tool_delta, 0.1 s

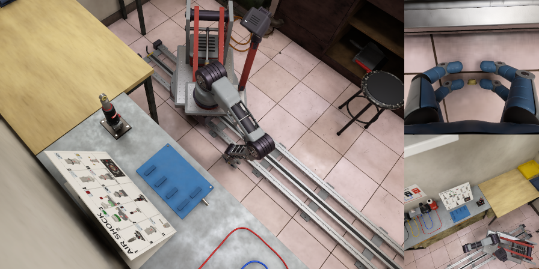R 307 1900 707, 12 98 12, 71 0 -71, 28, tips 18 -22 131, 18 22 131, -18 22 130, -18 -22 131. Base. Camera 1907, 5 90 43, 100 -6 0

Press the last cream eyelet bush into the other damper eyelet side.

R499501496500513500500t500500500i500500500m500500500r500500500 B500500500
